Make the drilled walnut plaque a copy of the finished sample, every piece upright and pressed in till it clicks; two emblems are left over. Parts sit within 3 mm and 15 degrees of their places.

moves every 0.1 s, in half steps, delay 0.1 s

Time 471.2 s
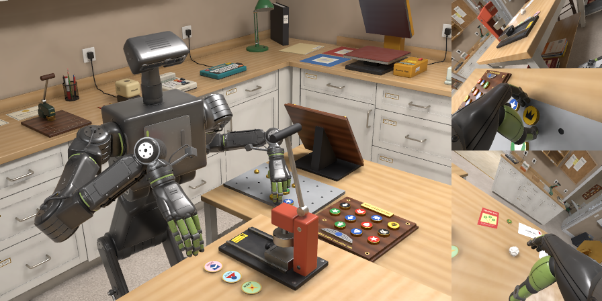C524 R465677527500600500559500419096t515488623i521606624m504606625r487607622l472604602e387669542 L536748708500600500491500600051t515486624i523420626m506421625r490460566l479461559e464705740

Li500512500
L500504500t500488500i500510500
Lt500497500i500501500m500505500
Lt501495499i500503499m500502499
Lt501490497i499505498m500504498r500500498l500500498
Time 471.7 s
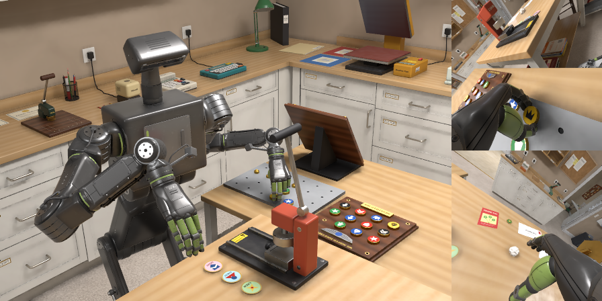C524 R465677527500600500559500419096t515488623i521606624m504606625r487607622l472604602e387669542 L536748708500600501491499600034t514481625i524431626m506432626r490460566l479461559e464705740

Lt502484496i499507498m500505497r500500497
Lm500505498l501500497
Li499508499r500500497
L500502500t501486498m500506499r500500497l501500497e499506493
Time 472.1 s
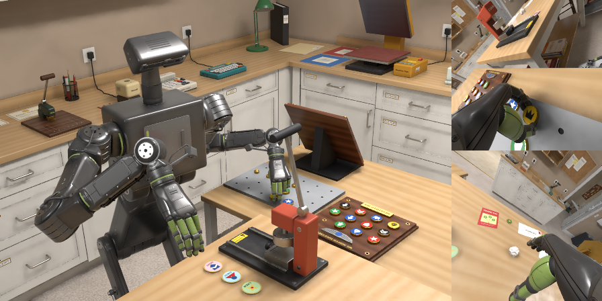C524 R465677527500600500559500419096t515488623i521606624m504606625r487607622l472604602e387669542 L536749708500600501491499600033t515479624i524431625m506432624r490460563l479461557e464705740

L500492500
L500480500r500500497l500500498
L500464500i499508498l500500498
L505454496r500499497
